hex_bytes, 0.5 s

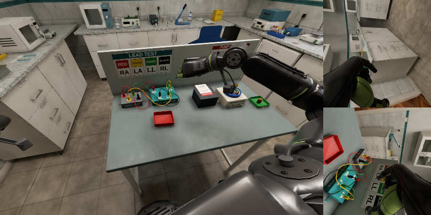R 109 303 503, -13 67 73, -98 0 -17, 47, tips 15 4 124, 15 89 124, 6 44 74, -10 40 66, -22 39 60. L -549 354 207, -69 71 -13, 18 0 -98, 47, tips 15 -4 123, 15 -89 124, 6 -43 74, -10 -40 66, -22 -39 59. Base. Camera 556, 0 71 70, 100 0 0

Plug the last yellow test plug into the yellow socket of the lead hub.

7FD7857DC7D88087ED82B8008008008008008008008008008008008008008008008007F8807800800800824800800800800800800800800800800800800800800800800800800
